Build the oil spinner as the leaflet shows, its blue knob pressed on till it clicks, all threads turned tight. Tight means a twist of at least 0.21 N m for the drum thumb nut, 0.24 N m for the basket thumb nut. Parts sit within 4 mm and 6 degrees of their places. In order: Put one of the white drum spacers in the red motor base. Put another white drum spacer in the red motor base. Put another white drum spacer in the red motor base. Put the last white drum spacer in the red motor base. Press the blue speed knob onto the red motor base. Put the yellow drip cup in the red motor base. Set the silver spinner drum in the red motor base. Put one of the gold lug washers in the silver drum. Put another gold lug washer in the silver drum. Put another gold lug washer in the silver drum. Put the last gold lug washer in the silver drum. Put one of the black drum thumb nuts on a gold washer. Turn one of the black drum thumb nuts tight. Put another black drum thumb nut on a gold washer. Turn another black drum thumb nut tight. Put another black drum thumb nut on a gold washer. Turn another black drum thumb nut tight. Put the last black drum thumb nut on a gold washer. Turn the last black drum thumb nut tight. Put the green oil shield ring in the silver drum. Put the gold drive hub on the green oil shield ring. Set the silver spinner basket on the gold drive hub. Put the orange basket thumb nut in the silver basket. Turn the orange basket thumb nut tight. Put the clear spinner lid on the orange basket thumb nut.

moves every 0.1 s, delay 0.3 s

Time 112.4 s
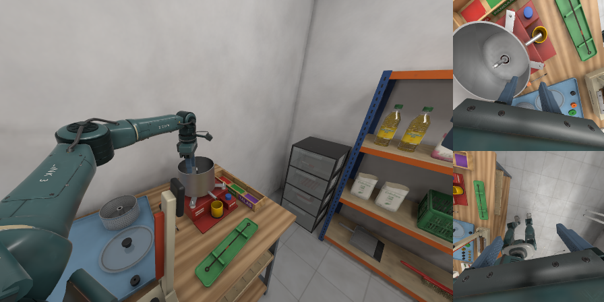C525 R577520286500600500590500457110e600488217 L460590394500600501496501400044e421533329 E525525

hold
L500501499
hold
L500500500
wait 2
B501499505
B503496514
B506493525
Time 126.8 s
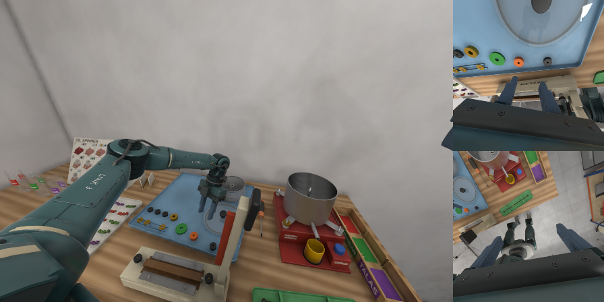C525 R577520286500600500590500457110e600488217 L475622360471591470569498428044e437545334 E525525

L455506508501533498500
L455506508501532498500
L456507507501532498500
L459510507501530498500e461509477
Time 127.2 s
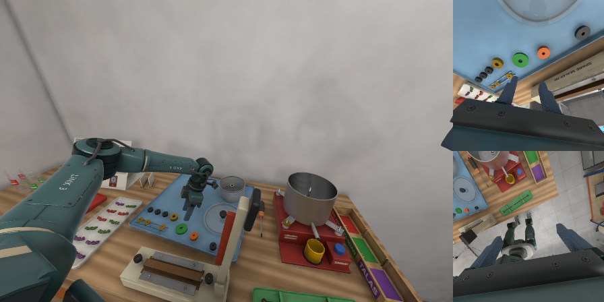C525 R577520286500600500590500457110e600487217 L452625364463592491520498402044e417543329 E525525

L464515506500526499500e469510479
L476520504500516500500
L489522502500507500500
L497514501
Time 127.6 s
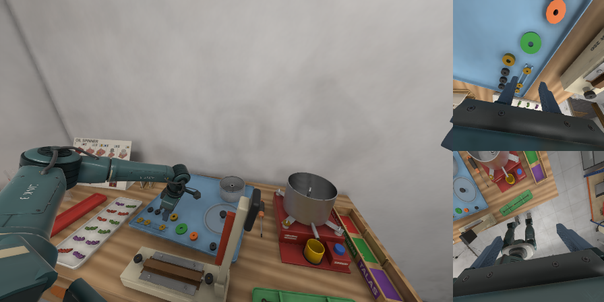C525 R577520286500600500590500457110e600488217 L436629367465593507480500402044e404545321 E525525

hold
L500500500
hold
L499502500
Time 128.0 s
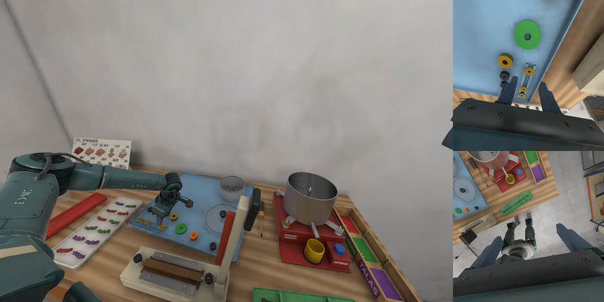C525 R577520286500600500590500457110e600487217 L431636368466593511469500405044e401547319 E525525

L496511500
L493520501501500500500e500511499
L492524502
L491523502
L493517502
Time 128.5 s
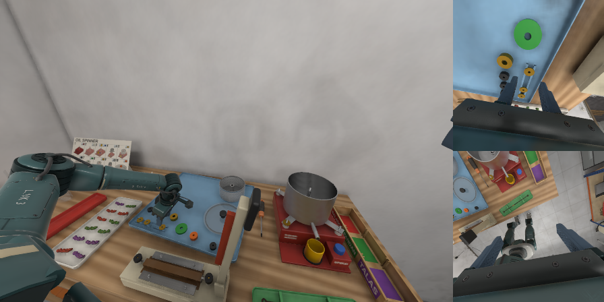C525 R577520286500600500590500457110e600487217 L430639368466593511469500405044e401550319 E525525

L495513501
L498508501
L499505501500501500460
L499502501500501500460
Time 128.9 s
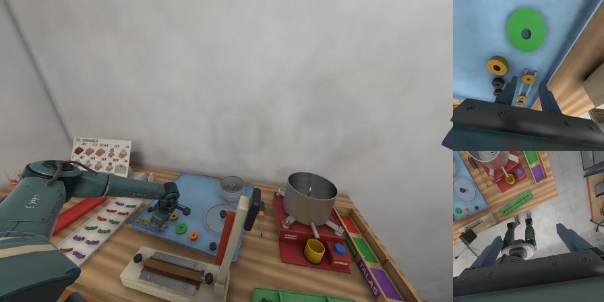C525 R577520286500600500590500457110e600487217 L427647368466593511469500405044e402552319 E525525

L499501500500500500462
hold
hold
hold
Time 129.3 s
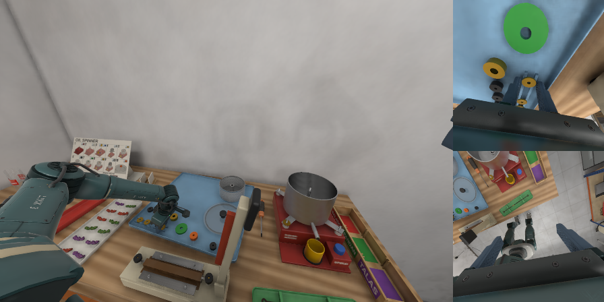C525 R577520286500600500590500457110e600487217 L426650369466593511468500405029e402553320 E525525

L500498500
L500485500
L500470501500498500500
L500456502500495500500
L500447504500492500500
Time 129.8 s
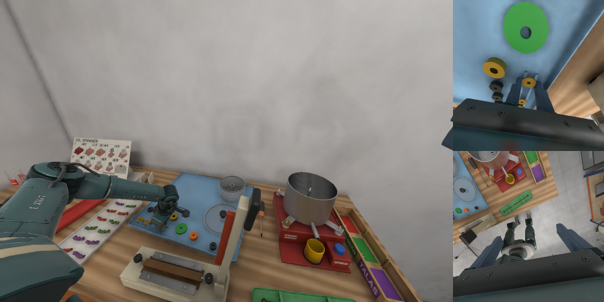C525 R577520286500600500590500457110e600487217 L426650369466593511469500405027e402553320 E525525

L499443505500490500500
L499441506500489500500
L499441506499489500500e500483499
L499441506499489501500
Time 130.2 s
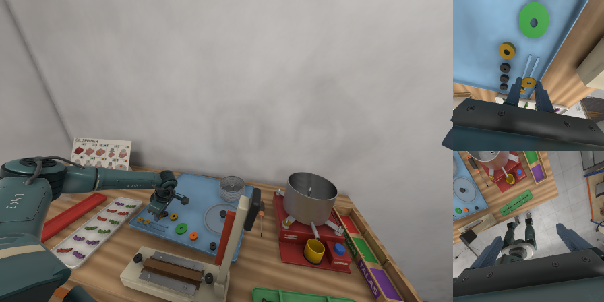C525 R577520286500600500590500457110e600487217 L426628370466593509477501403027e396547315 E525525

L499441507500490501500
L499441507500491500500
L499441506500492500500
L500440506500492500500
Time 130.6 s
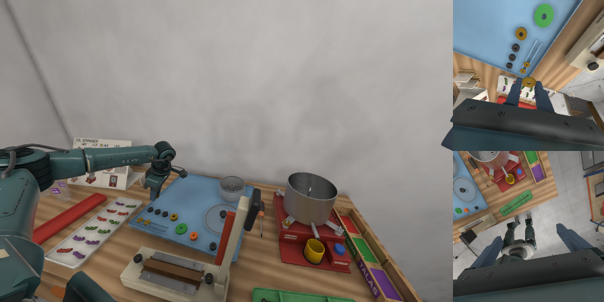C525 R577520286500600500590500457110e600487217 L425606372465593503492500400027e396541315 E525525

L500442506500493501500e514476506
L500442507499494501500e517468504
L499445506500495500500e518466503
L499450506500495500500e519466500
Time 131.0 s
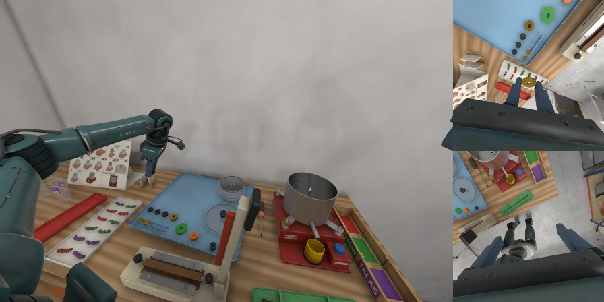C525 R577520286500600500590500457110e600487217 L425579375465594499505501400027e399535316 E525525

L499463504500496500500e517471499
L500474503500497501500e514478498
L500486502e508489499
Le502497499
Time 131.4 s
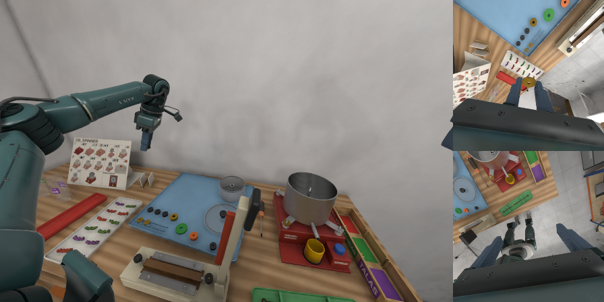C525 R577520286500600500590500457110e600487217 L425555378465594495514500401027e407520317 E525525

hold
hold
hold
B500498496
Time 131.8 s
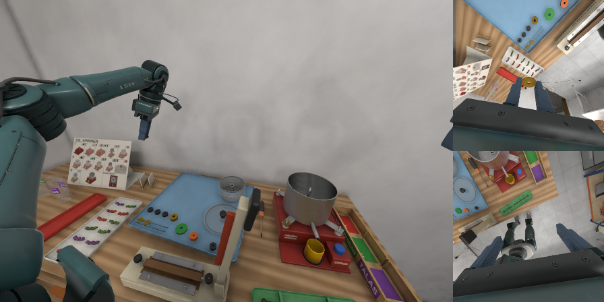C525 R577520286500600500590500457110e600487217 L425547379464593494516500401027e411515317 E525525

B500494488
B500488480
B500483472
B500480465
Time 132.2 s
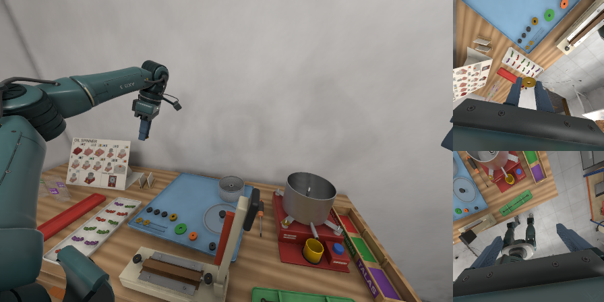C525 R577520286500600500590500457110e601487217 L425548379465593494516500401027e411515317 E525525

B500476457
B500473452
B500470447
B499467443
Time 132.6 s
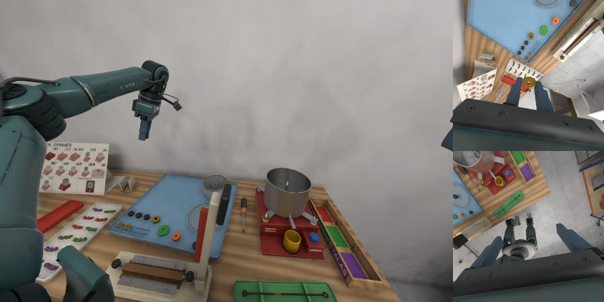C525 R577520286500600500590500457110e601487217 L425548379464593494516500401027e411515317 E525525

B499465440
B499465437
B499464436
B499463436
